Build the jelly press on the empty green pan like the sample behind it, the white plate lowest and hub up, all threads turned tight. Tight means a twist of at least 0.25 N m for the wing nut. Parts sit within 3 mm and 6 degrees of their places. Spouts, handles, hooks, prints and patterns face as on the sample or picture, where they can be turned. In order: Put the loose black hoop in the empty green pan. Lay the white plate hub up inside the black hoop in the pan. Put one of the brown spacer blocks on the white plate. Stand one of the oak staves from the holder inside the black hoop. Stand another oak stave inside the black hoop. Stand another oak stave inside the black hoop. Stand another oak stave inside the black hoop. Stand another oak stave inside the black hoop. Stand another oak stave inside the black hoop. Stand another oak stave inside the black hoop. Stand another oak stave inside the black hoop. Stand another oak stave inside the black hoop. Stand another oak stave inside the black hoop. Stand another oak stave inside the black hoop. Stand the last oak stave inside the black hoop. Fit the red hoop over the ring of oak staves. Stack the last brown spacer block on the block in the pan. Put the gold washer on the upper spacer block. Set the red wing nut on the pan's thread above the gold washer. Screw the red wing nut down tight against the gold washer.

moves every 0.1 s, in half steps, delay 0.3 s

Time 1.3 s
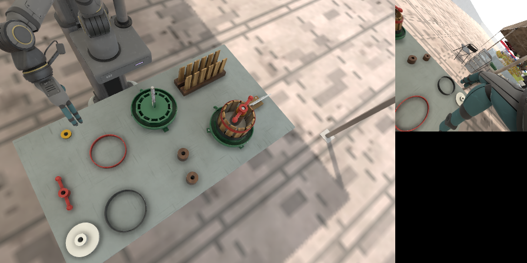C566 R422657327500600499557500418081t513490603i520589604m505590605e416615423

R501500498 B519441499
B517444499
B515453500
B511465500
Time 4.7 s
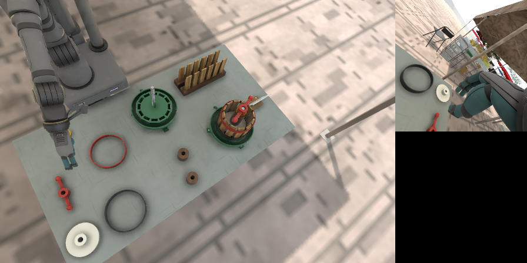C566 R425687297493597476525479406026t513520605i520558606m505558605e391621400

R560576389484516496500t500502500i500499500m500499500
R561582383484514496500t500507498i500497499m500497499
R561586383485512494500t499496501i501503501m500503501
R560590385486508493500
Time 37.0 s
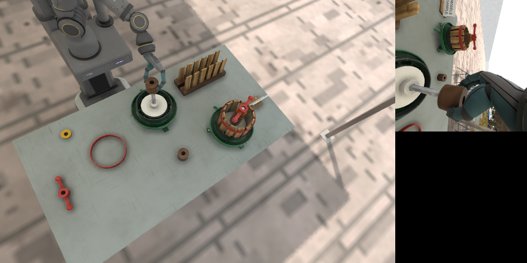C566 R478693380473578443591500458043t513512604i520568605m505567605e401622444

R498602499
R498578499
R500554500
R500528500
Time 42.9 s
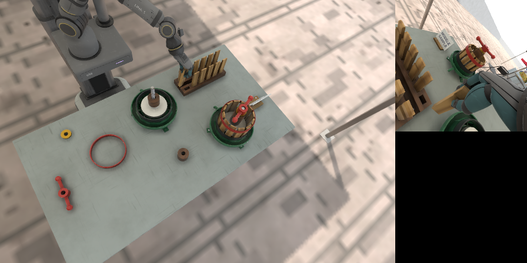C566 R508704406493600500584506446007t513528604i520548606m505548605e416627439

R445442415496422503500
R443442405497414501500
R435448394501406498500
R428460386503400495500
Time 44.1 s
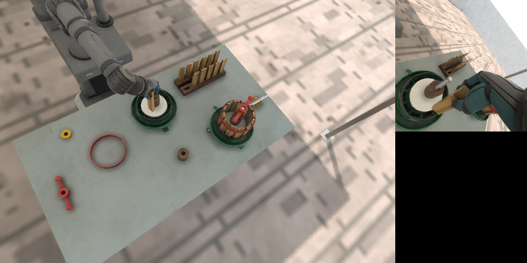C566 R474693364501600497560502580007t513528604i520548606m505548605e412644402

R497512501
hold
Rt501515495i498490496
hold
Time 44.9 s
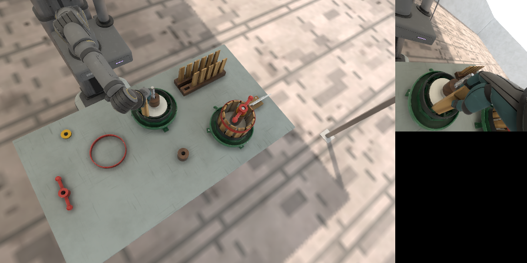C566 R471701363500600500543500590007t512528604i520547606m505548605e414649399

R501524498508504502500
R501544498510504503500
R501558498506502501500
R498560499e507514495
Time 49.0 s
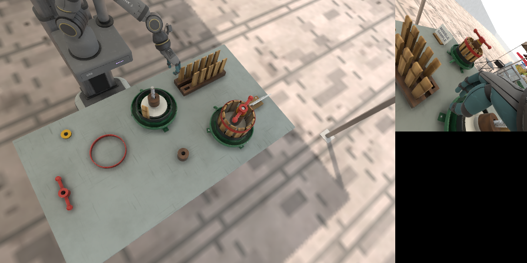C566 R498713419498600501564502424023t513522605i520558606m505557605e413625446

R542552528t500504500i500495500m501497500
R538546527t500506500i500493500m501495500
R530538520i500493500m500495500
R519522512t500505500i500493500m500494500
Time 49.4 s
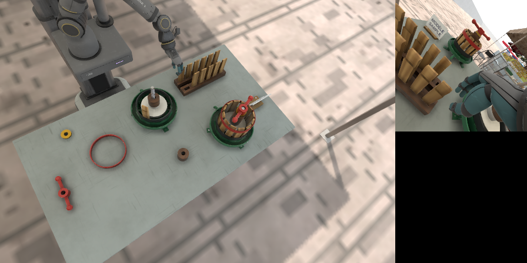C566 R503722424500600500557500418023t513522605i520557606m505557605e423630449

R509510505t500505500i500493500m500494500
Ri500492499m500494500
Rt500502499i499496498m500499499
Rt501508497i499495498m500498498
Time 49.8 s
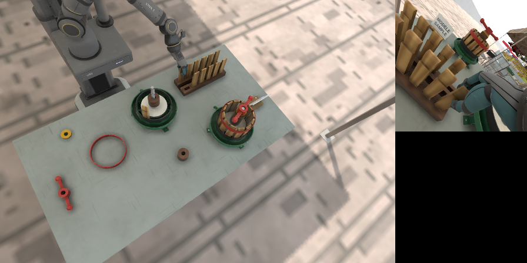C566 R508728427500600500557500418010t513527605i520550606m505551606e428633450

Rt501515495i498494497m499496497
R499492497t502517494i498492497m499494497
R499476497
R497452496502498501500i498491497
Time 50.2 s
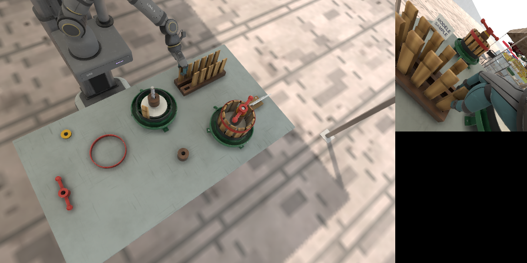C566 R508728428500600500557500418008t513527605i521548606m506549605e428633450

R496426495502494501500
R485410481505480503500
R467408456508462506500
R448418435511448510500
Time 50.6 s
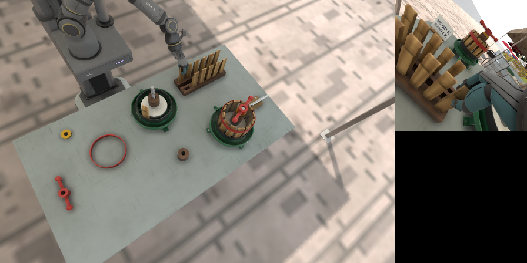C566 R508723427500600500558500418007t513529604i520548606m505549605e425631449

R437432422511442510500
R433442425507442508500
R433450429506444505500
R429454432503444504500
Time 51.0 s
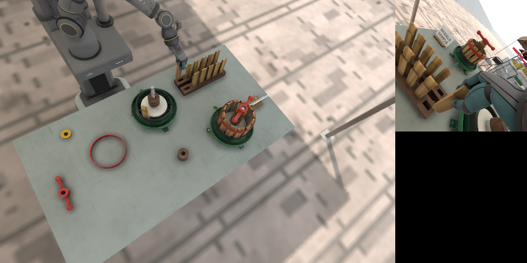C566 R501708419495600505576507435007t513529604i520548606m505549605e412625443

R425456432503444504500
R418456428501440503500
R409456424501434503500
R401458413501426498500
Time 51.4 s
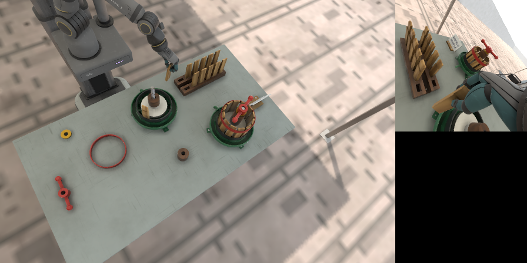C566 R491701409491599505591510459007t513529604i520548606m505549605e401622442

R398462397500418496500
R408480382501412489500
R426506369500410487500
R450532379503418486500
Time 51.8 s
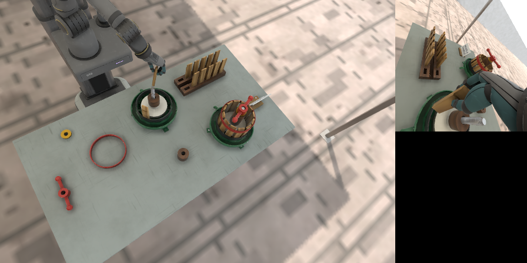C566 R476694396489599502599511495007t513529604i520548606m505549605e397622441

R472550407503432486500
R487550443503452490500i498490496
R493538474
R498522490501488498500
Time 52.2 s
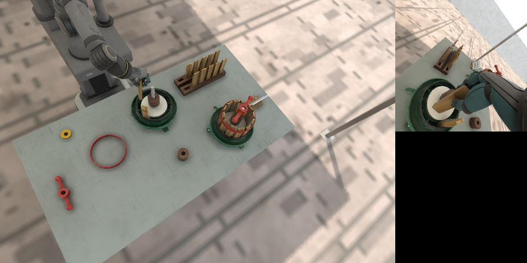C566 R464694375496600499590504543007t513529604i520548606m505549605e406627424

hold
hold
hold
hold
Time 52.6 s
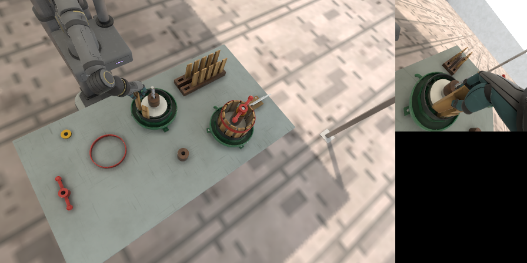C566 R463701370500600500582500557007t513529604i521547606m505549605e408631418

R503512495502504501500
R506526489504506500500
R506546489
R504560493e518516482
R501562498
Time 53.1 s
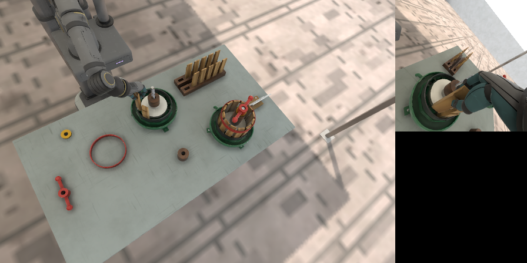C566 R463702370500600501582500557007t513529604i521547606m505549605e409632417

R500552500
R498532499
hold
hold
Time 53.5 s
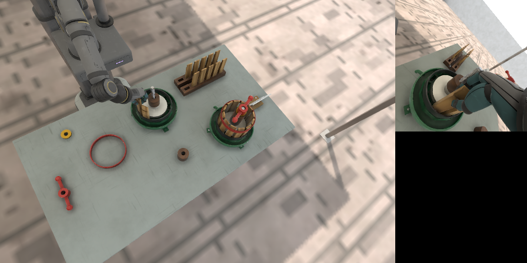C566 R464711369500600502583499555007t513529604i521547606m505549605e411634414

R500500500
hold
hold
hold
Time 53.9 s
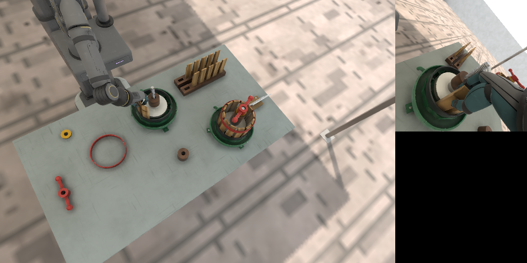C566 R464714369500600502583499555007t513529604i521548606m505549605e412635414

R498512499t501512496i498492497m500496498
R498522499t500504499i499497499m500499499
R498524499t500499500i500501500m500501500
Rt500499500i500501500m500501500
R500504500t500498500i500502500m500502500
R500498500t500498500i500502500m500503500
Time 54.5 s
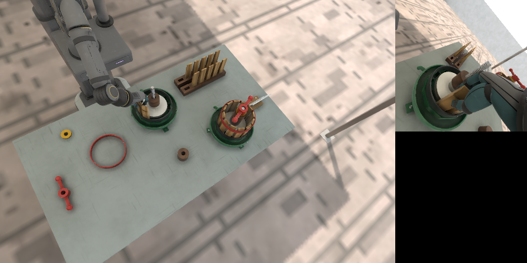C566 R464716369500600502583499555008t513528604i521548606m505549605e412635413

R500484500t500495500i500506500m500505500
R498466499t500498500i500504499m500502500
R498438499t500496500i499506499m500504500
R498416499500506500500t500498500
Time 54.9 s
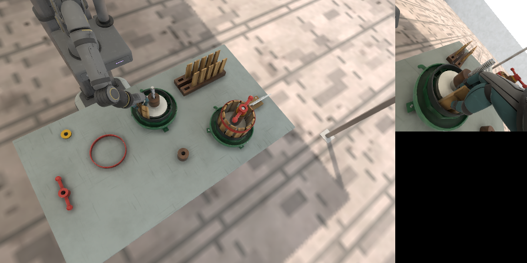C566 R464717369500600502583499555013t512525605i521550606m505552605e412635413

R497392505500528500500
R500378518497552501500
R525384547496572503500
R558404575496580503500
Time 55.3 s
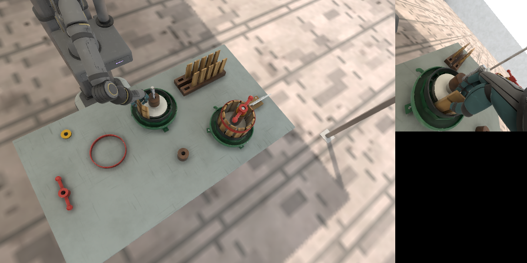C566 R464705369500600502586499552022t512522605i520557605m505556605e409632417

R593442595497582505500
R610474600498580504500
R615502596500574504500
R611520587499570502500
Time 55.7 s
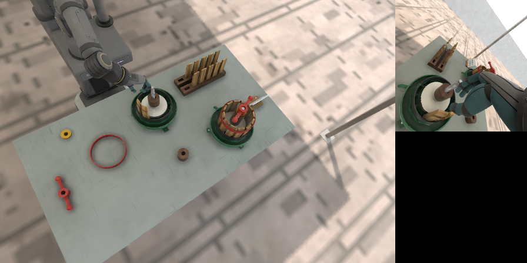C566 R469689377499600500599501517023t512521605i520557605m505557605e401623434

R602534578499564502500
R594544571500560500500
R587554567501558498500
R582566563499558497500
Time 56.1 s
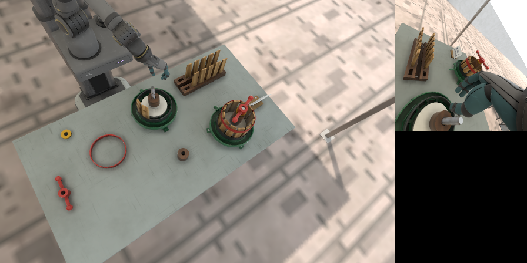C566 R490690394495600500595505470023t512521605i520557605m505557605e402623440

R581582560498562495500
R580592559497564494500
R573594554495560493500e602550546
R565586547495550493500e595554551
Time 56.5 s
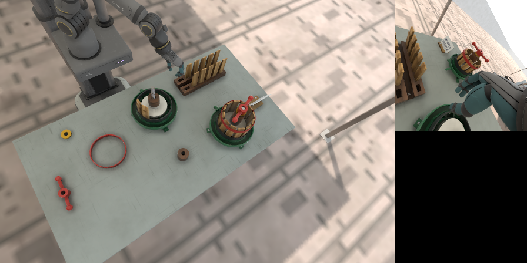C566 R502699405495600502583505444023t512521605i520557605m505557605e413626441

R556572540497534494500
R548562534
R543556529
R543552527t501504500i500498500m500498500
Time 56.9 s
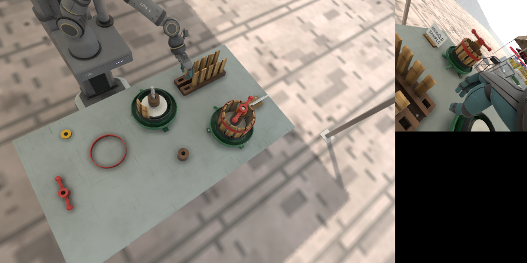C566 R515714414499600500561501421023t512521605i520557605m505557605e429634448

R539546525t501506500i500496500m500496500
R530536520m500496500
R517524511t500505500i500496500m500496500
Rt500505500i500496500m500496500
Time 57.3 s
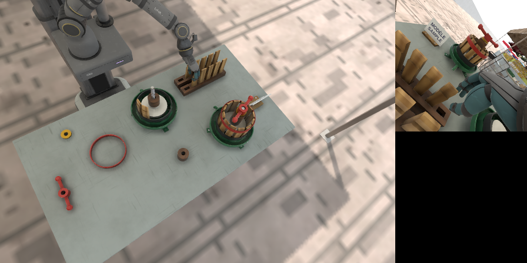C566 R523724419500600500557500418021t512523605i520556605m505556605e437641451

R502502501i500496500m500496500
Ri500496500m500495500
Rt500503499i500499500m500499500
Rt501509497i499497499m500498499
